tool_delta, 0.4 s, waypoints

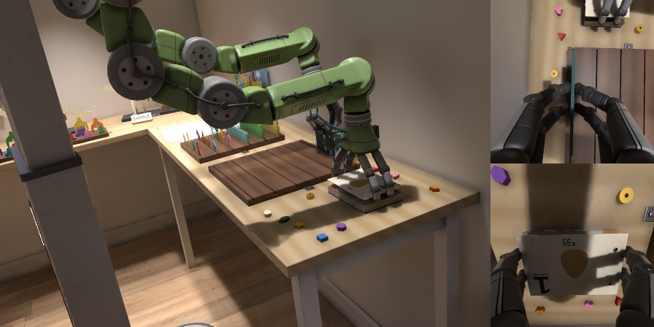R 208 440 964, -2 100 0, -39 0 92, 126, tips 19 -79 143, 18 81 142, -18 81 142, -18 -80 143. L 185 371 1238, 14 94 -32, -92 0 -39, 2, tips 18 9 147, 18 -9 148, -18 -10 147, -18 10 147. Base. Camera 454, -5 34 94, 99 16 0

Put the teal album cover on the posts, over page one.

R501499503500500500500t500514505i500479507m500480507r500520507 L500500500500500500498t500490496i500515493m500513494r500486494 B500500500
